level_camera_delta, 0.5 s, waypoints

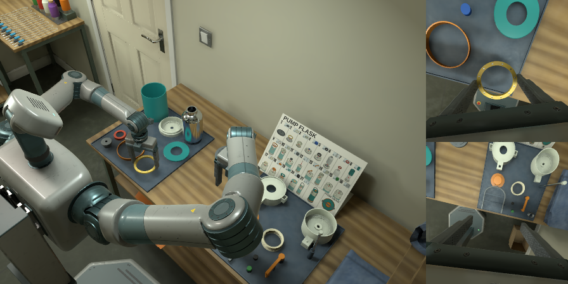R 87 1005 702, 0 100 0, 78 0 -62, 128. L -294 1303 1071, 0 100 -1, 96 0 -30, 105. Base. Camera 1393, 1 73 68, 100 -1 0

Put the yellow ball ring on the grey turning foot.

R496498500500500500500 L498498500501500500495 B535482485
